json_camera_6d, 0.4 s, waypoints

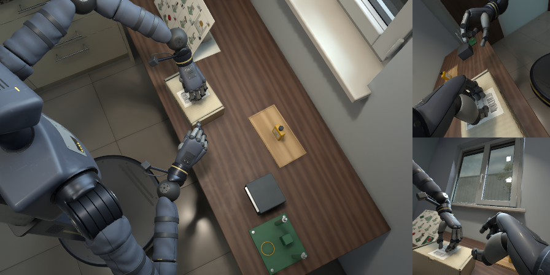R -42 -29 1183, 15 -66 74, 56 -55 -61, 25, tips 15 19 124, 15 74 125, 7 43 75, -10 40 66, -21 39 60. L -63 -161 1308, -5 35 93, -55 -79 27, 20, tips 16 -31 123, 21 -65 125, 4 -67 125, -13 -68 122, -27 -70 109. Camera 1976, 0 -32 -95
{"right": {"position": [-0.042, -0.029, 1.183], "rotation": [-0.812, -0.505, -0.293, 0.565, -0.555, -0.611], "gripper": 0.025, "thumb": [0.015, 0.019, 0.124], "index": [0.015, 0.074, 0.125], "middle": [0.007, 0.043, 0.075], "ring": [-0.010, 0.040, 0.066], "little": [-0.021, 0.039, 0.060]}, "left": {"position": [-0.063, -0.161, 1.308], "rotation": [-0.836, 0.495, -0.236, -0.546, -0.794, 0.269], "gripper": 0.020, "thumb": [0.016, -0.031, 0.123], "index": [0.021, -0.065, 0.125], "middle": [0.004, -0.067, 0.125], "ring": [-0.013, -0.068, 0.122], "little": [-0.027, -0.070, 0.109]}}

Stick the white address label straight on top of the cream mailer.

{"right": {"position": [-0.042, -0.029, 1.183], "rotation": [-0.812, -0.505, -0.293, 0.565, -0.554, -0.611], "gripper": 0.024, "thumb": [0.016, 0.020, 0.124], "index": [0.015, 0.074, 0.125], "middle": [0.007, 0.043, 0.075], "ring": [-0.010, 0.040, 0.066], "little": [-0.021, 0.039, 0.059]}, "left": {"position": [-0.044, -0.167, 1.323], "rotation": [-0.837, 0.494, -0.236, -0.544, -0.795, 0.268], "gripper": 0.027, "thumb": [0.015, -0.026, 0.124], "index": [0.021, -0.068, 0.125], "middle": [0.004, -0.068, 0.126], "ring": [-0.013, -0.068, 0.122], "little": [-0.027, -0.070, 0.109]}}
